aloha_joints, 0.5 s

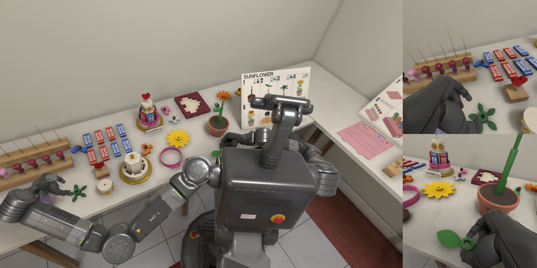R joints 64 23 -67 135 -139 79 -104, 342 85 16, -24 44 -87, 87 49 0, 11, tips 15 28 124, 15 64 125, 6 44 67, -9 40 59, -21 40 54. L joints 129 140 -71 75 95 -94 -16, 60 717 86, 27 -31 -91, -75 -66 0, 24, tips 15 -20 124, 15 -74 125, 6 -44 75, -10 -40 67, -21 -39 60. Torso joints 161. Base. Camera -300 252 886, 64 -5 -76, 3 -100 8
[2.260, 2.436, -1.245, 1.314, 1.665, -1.635, -0.274, 0.25, 0.015, -0.020, 0.124, 0.015, -0.074, 0.125, 0.006, -0.044, 0.075, -0.010, -0.040, 0.067, -0.021, -0.039, 0.060, 1.116, 0.400, -1.174, 2.357, -2.425, 1.372, -1.811, 0.12, 0.015, 0.028, 0.124, 0.015, 0.064, 0.125, 0.006, 0.044, 0.067, -0.009, 0.040, 0.059, -0.021, 0.040, 0.054, 0.161, 0.000, 0.000, 0.000]

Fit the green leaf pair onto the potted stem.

[2.260, 2.436, -1.245, 1.314, 1.665, -1.635, -0.274, 0.25, 0.015, -0.020, 0.124, 0.015, -0.074, 0.125, 0.006, -0.044, 0.075, -0.010, -0.040, 0.067, -0.021, -0.039, 0.060, 1.262, 0.347, -1.073, 2.351, -2.252, 1.470, -1.765, 0.00, 0.016, 0.035, 0.123, 0.016, 0.057, 0.124, 0.006, 0.045, 0.063, -0.010, 0.041, 0.057, -0.021, 0.042, 0.051, 0.161, 0.000, 0.000, 0.000]
